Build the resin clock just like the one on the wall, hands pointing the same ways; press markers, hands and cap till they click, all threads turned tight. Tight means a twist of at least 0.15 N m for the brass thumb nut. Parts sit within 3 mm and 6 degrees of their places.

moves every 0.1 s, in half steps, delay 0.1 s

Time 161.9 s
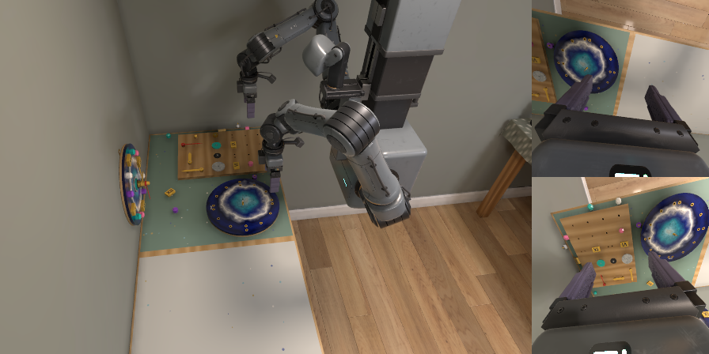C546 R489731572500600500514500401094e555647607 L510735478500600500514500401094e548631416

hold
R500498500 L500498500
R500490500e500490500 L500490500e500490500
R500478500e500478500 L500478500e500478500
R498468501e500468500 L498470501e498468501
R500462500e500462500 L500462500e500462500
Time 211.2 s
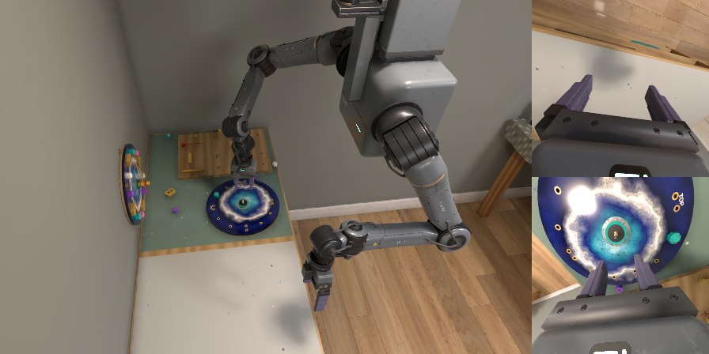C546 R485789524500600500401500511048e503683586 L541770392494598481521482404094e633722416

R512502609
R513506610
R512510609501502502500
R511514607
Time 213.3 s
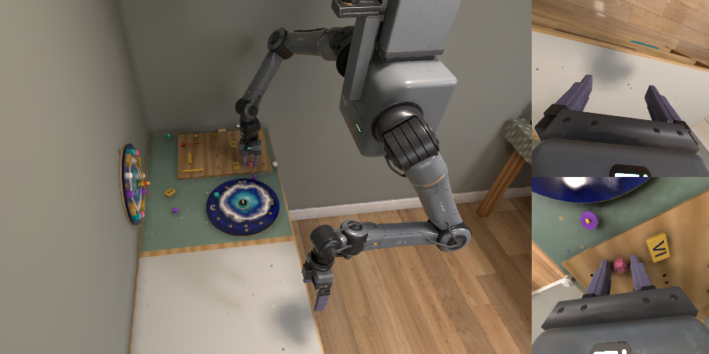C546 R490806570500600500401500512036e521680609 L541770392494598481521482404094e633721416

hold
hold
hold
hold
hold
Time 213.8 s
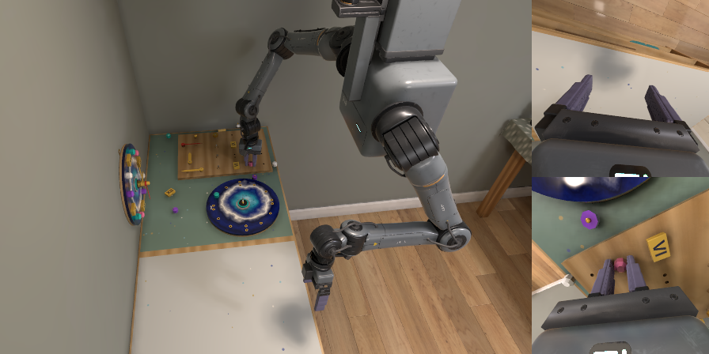C546 R490806570500600500401500512022e521680609 L541770392494598481521482404094e633721416

hold
hold
R500484500
R496466495
R481448474
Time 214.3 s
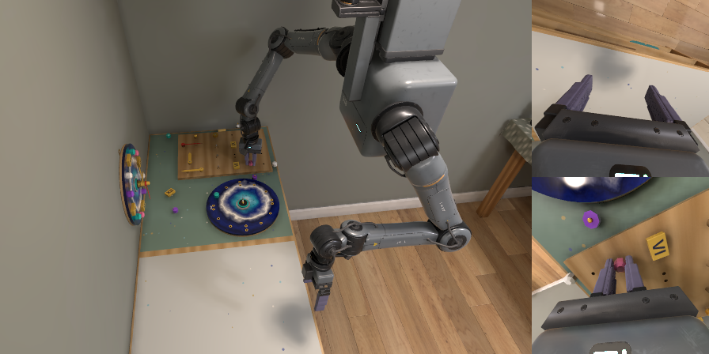C546 R490803570500600500401500511021e521679610 L541770392494598481521482404094e633721416

R462438449
R445448424
R436468408
R431484399
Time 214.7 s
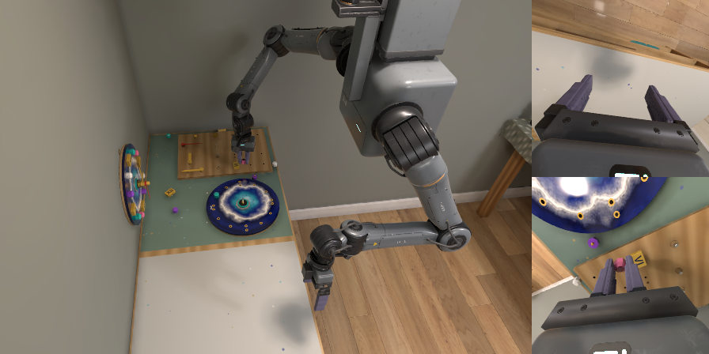C546 R481792558500600500401500511021e517676607 L541770392494598481521482404094e633721416

R430494400
R442510416
R454522435
R475528464
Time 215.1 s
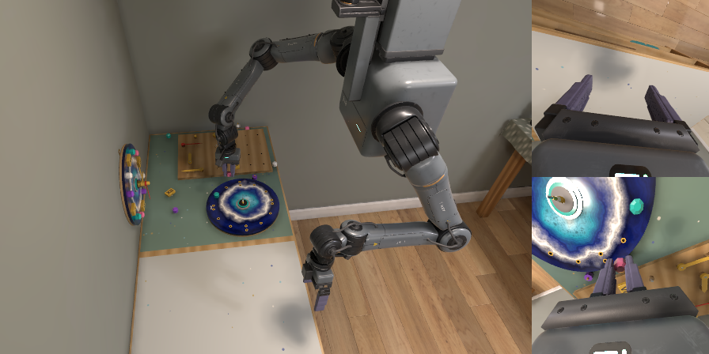C546 R467792538501600500401501512021e504681589 L541770392494598480521482404094e633721416

R492524489
R500516503
hold
hold
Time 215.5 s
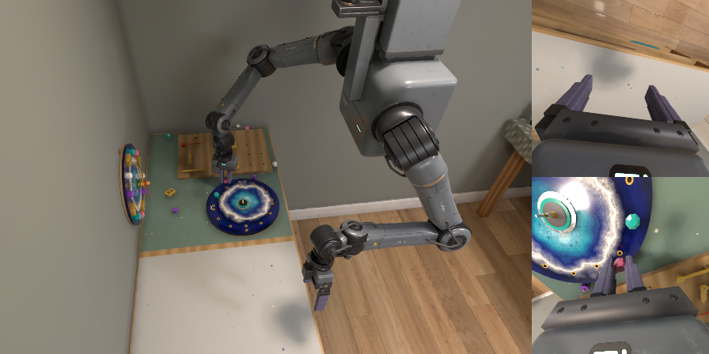C546 R465797535500600500401500512021e501684583 L541770392494598481521482404094e633721416

hold
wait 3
R499512496500498500500
R500526493
R502528493
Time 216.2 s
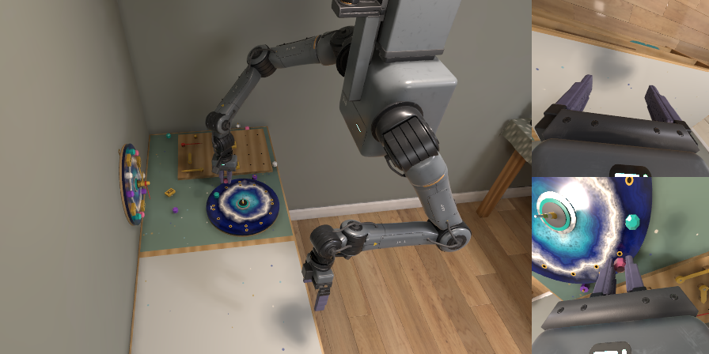C546 R465798535500600500401500511021e501684582 L541770392494598481521482404094e633721416

R500522497
R499516498
R500512500
R503510500
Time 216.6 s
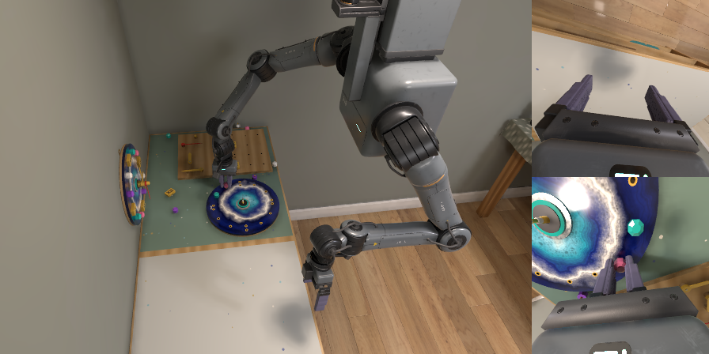C546 R465803534500600500401500511021e501687579 L541770392494598481521482404094e633721416

R503510500
hold
hold
R503510500
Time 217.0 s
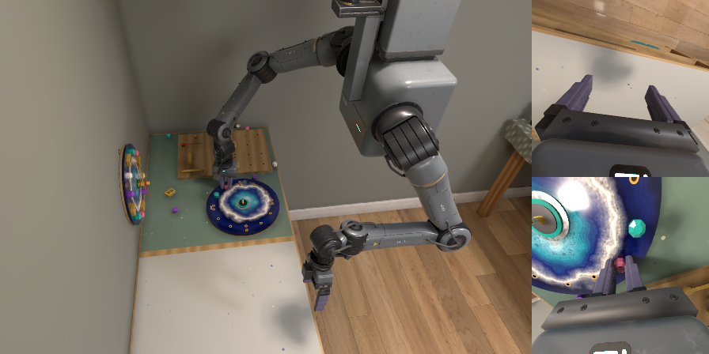C546 R465805534500600500401500511021e502688579 L541770392494598481521482404094e633721416

R503516500
R506520501
R506524501
hold
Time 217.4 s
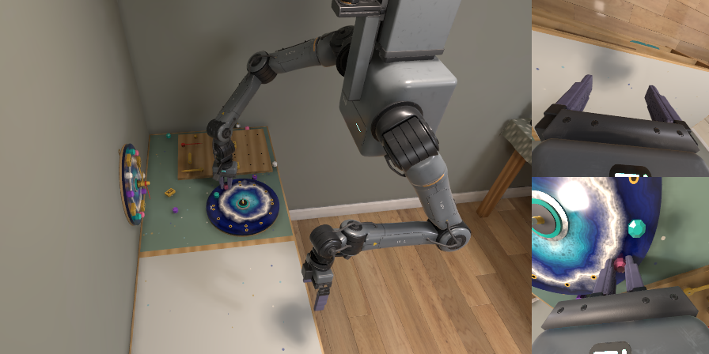C546 R465805534500600500401500511021e502688578 L540770392494598481521482404094e633721416

R506522501
R506510501
R503500500
R503498500
hold
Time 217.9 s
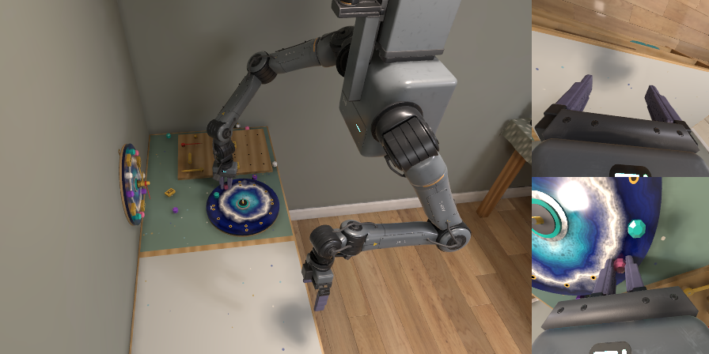C546 R465805534500600500401500511021e502689578 L541770392494598481521482404094e633722416

hold
R500500500500500500500
hold
hold
hold
R500500500500500500516
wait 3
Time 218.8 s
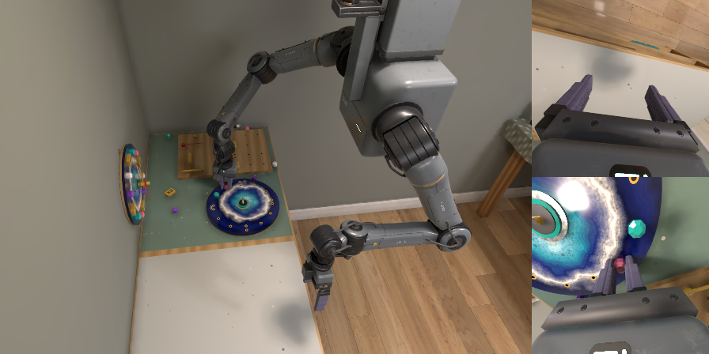C546 R465805534500600500401500511021e502689578 L541770392494598481521482404094e633721416

hold
hold
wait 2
R503486500
R502470503502498499500
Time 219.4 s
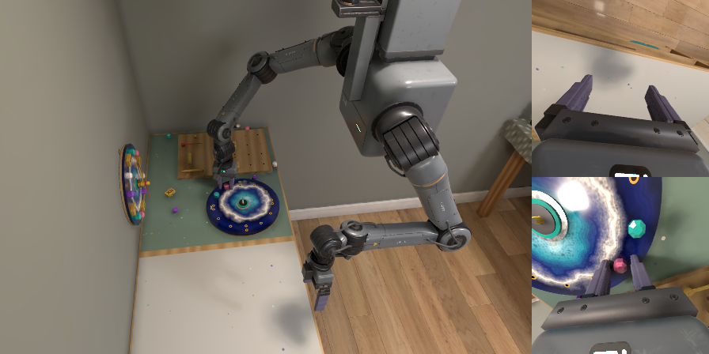C546 R465805534500600500401500511037e502689578 L541770392494598481521482404094e633721416

R503452518502496499500
R509444536500494500504
R518456567500488500500
R525474589500482500500
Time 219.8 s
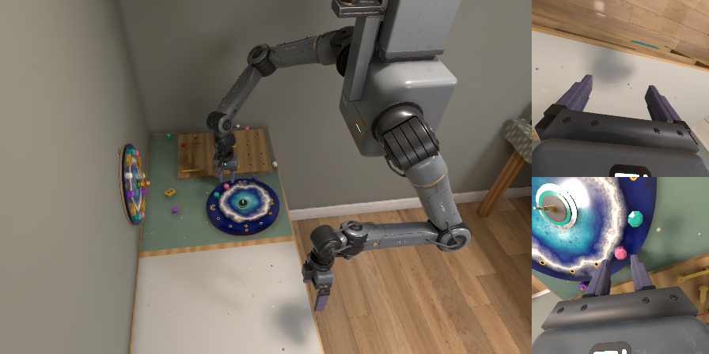C546 R466796538500600500400500508037e502683586 L541770392494598481521482404094e633721416

R527488600500480500500
R527498600499480498500
R524516585499484498500
R518530567502488499500
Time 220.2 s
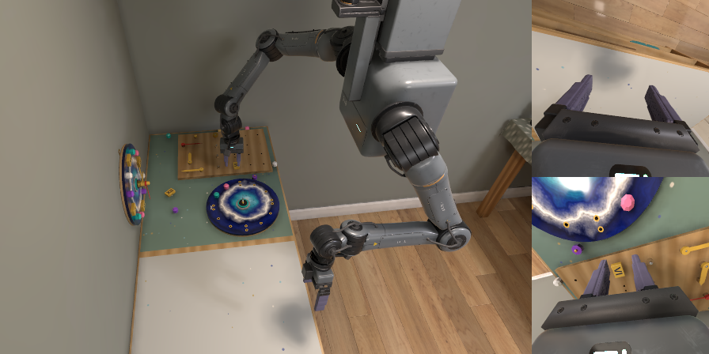C546 R472792558500600500400500493041e511676601 L541770392494598481521482404094e633722416

R509532536502492499500
R501526512
R501516502
hold
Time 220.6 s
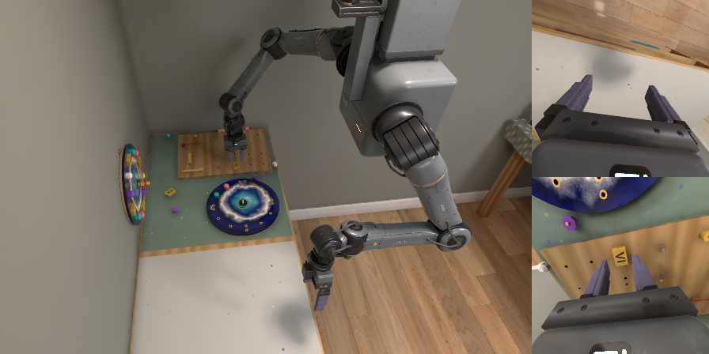C546 R474798567501600501401501487041e514677604 L541770392494598481521482404094e633721416

hold
hold
hold
R497518500500498503500
R497534500
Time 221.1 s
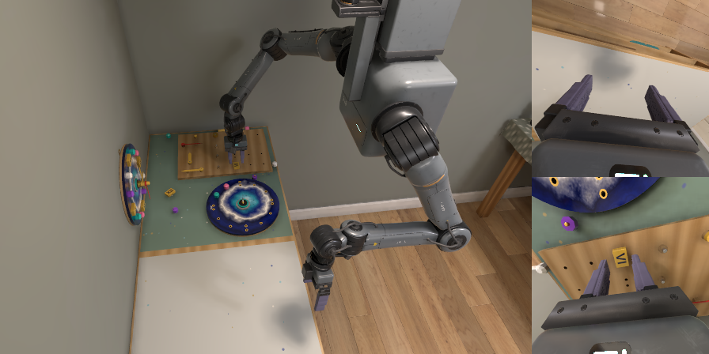C546 R475799567501600501401501487041e514678603 L541770392494598481521482404094e633721416

R500534500498498501500
R500522500
R499510498
hold
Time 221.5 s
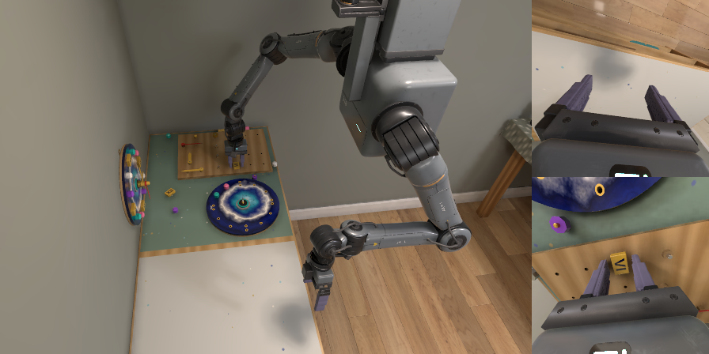C546 R474805568499600500401499486041e513681601 L541770392494598481521482404094e633721416

R500500500
R501500502500500500460
hold
hold
hold
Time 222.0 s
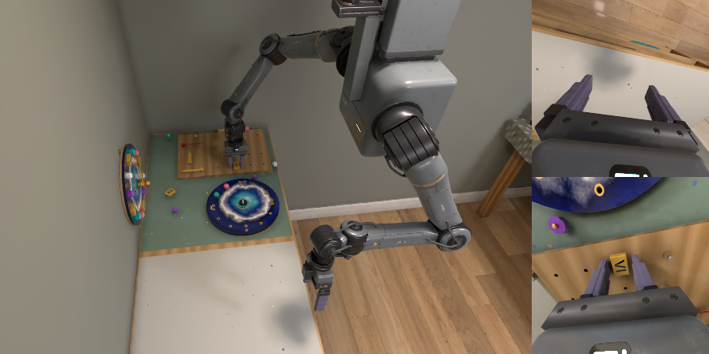C546 R474806567499600500401499486041e513682601 L541770392494598481521482404094e633721416

hold
hold
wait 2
R500486500
R502472496
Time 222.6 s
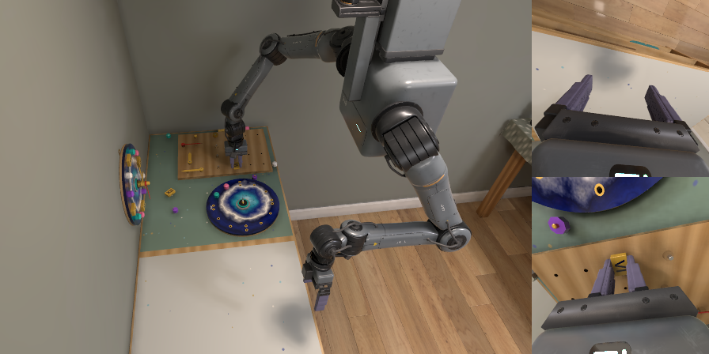C546 R474806567499600500401499486025e513682601 L541770392494598481521482404094e633721416

R514454482
R530442460
R549452438
R562468423
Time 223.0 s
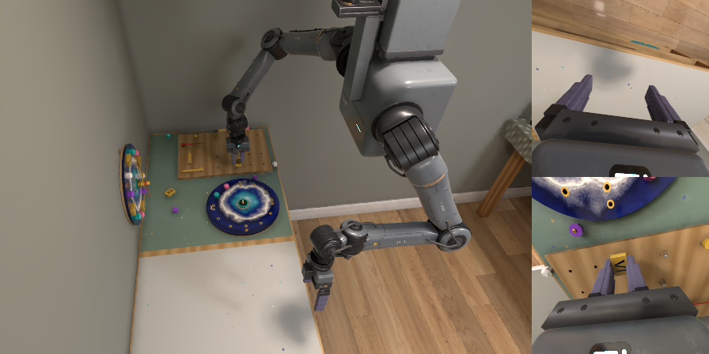C546 R478796563499600500401499486025e515677605 L541770392494598481521482404094e633721416

R571480414
R569484413
R569488413e476518465
R569492413
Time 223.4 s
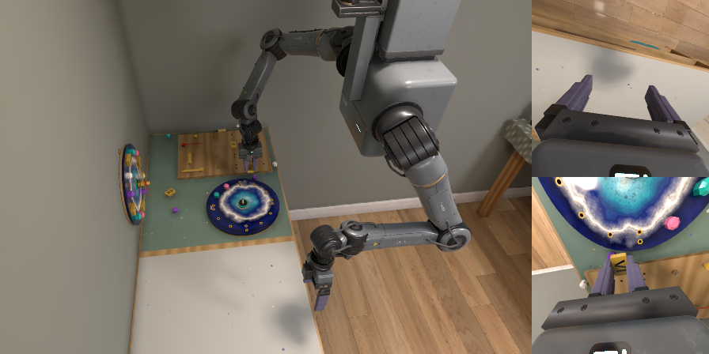C546 R492791545499600500401499486025e513678603 L541770392494598481521482404094e633721416

R569494413
R568500417500500497500
R556514431
R540524450
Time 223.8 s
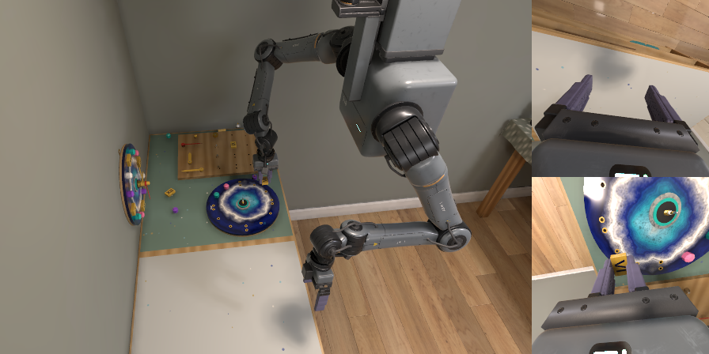C546 R507789526500600500401500486025e507685592 L541770392494598481521482404094e633722416

R522526476
R505522494
R500514500
hold
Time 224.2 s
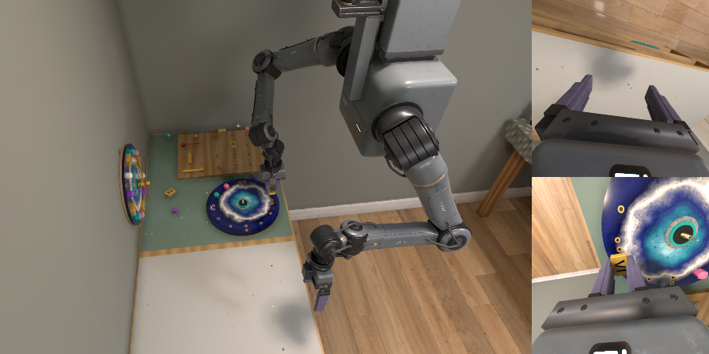C546 R513795519500600500401500486025e506690585 L541770392494598481521482404094e633722416

hold
hold
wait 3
R500514487
R502528476
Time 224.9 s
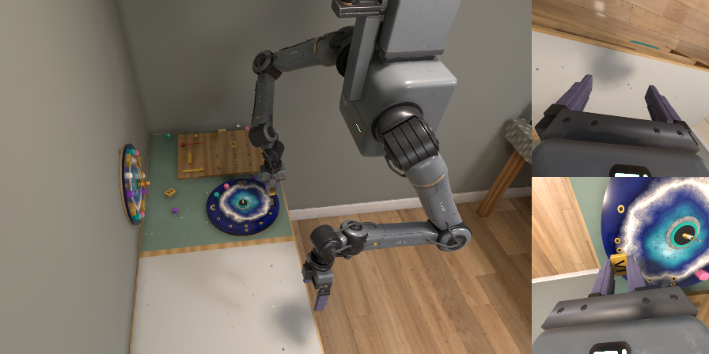C546 R513795519500600500401500486025e507691585 L541770392494598481521482404094e633722416

R504534475498500501500
R502530483
R501520492
R500512497
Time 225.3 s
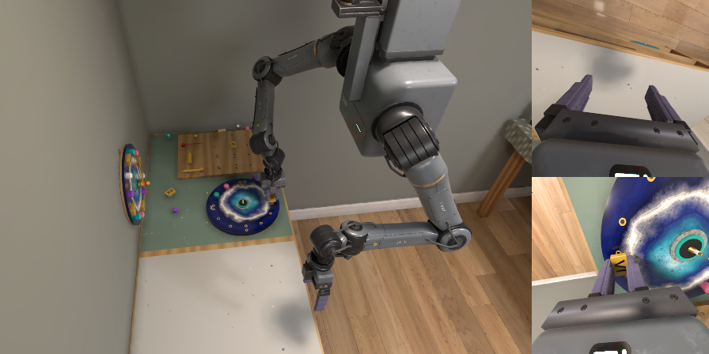C546 R513802515500600500401500486025e507695580 L541770392494598481521482404094e633722416

R503510500
R504512502
hold
hold
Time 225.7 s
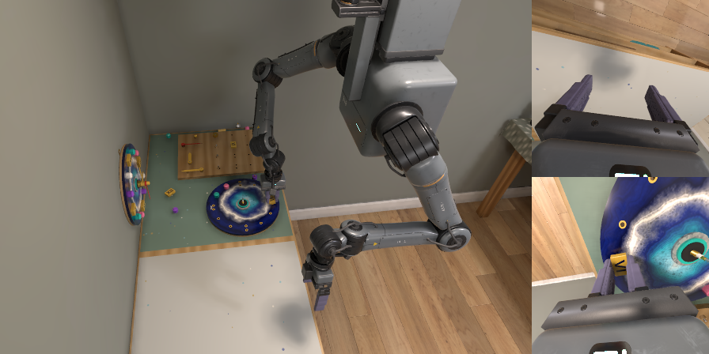C546 R513803514499600500401499486025e507696580 L541770392494598481521482404094e633721416

R504504502
R503498500
R503496500
hold
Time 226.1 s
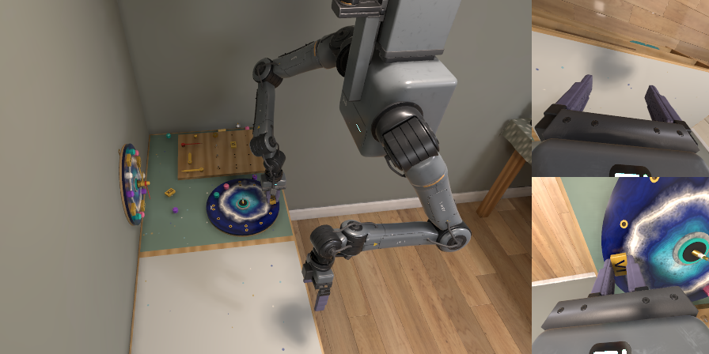C546 R514803514500600500401500486025e507696580 L541770392494598481521482404094e633722416

R500502500
R500506500
R503508500
R501510502
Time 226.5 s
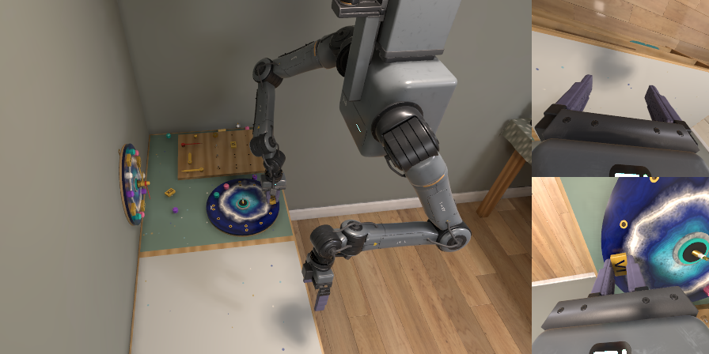C546 R513803514500600499401500486025e507696580 L541770392494598481521482404094e633722416

hold
hold
R503502500
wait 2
R504510502
R504516502
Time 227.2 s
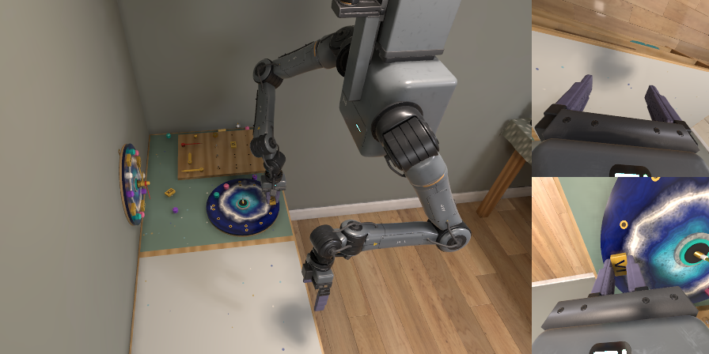C546 R513804514499600499401499486025e507696580 L541770392494598481521482404094e633722416

R504522502
R505526504
hold
R505524504
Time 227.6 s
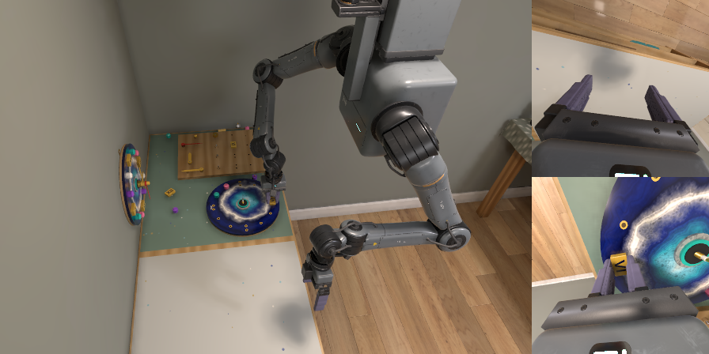C546 R513805514499600500401499486025e507697579 L540770392494598481521482404094e633721416

R504514502
R504502502
R502500503
hold
hold
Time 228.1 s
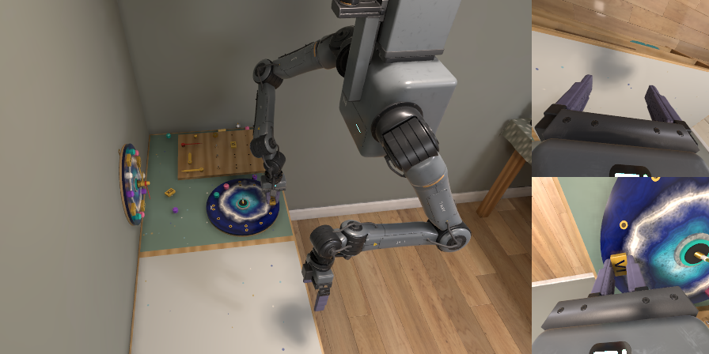C546 R513805514499600500401499486025e507697580 L541770392494598481521482404094e633722416

hold
R501500502500500500500
hold
hold
hold
R501500502500500500516
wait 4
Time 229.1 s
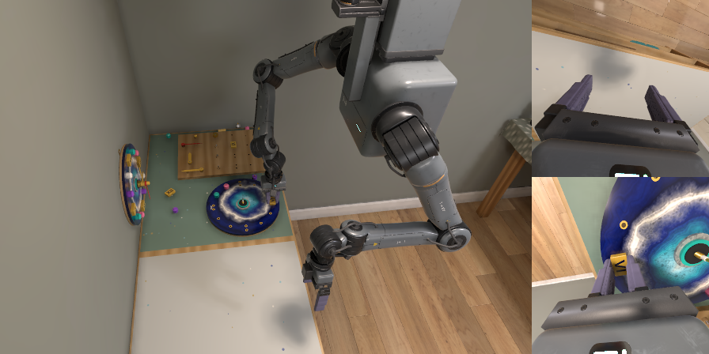C546 R513805514499600500401499486025e507697580 L541770392494598481521482404094e633722416

hold
hold
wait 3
R500486500
R501470504502504499496
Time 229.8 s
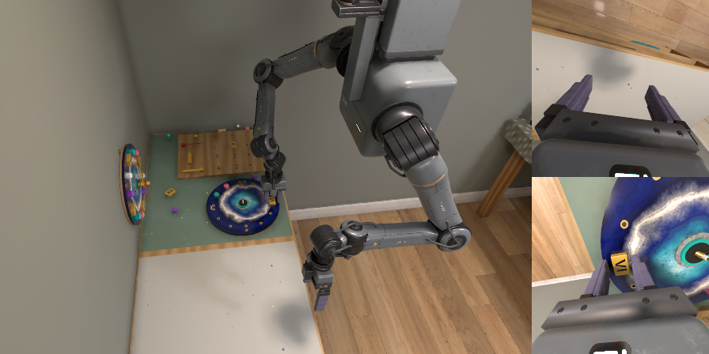C546 R514805515499600500401499486041e507696580 L541770392494598481521482404094e633722416

R502456529500518497500
R505450554500534497500
R507462580503548498500
R507478590503558498500
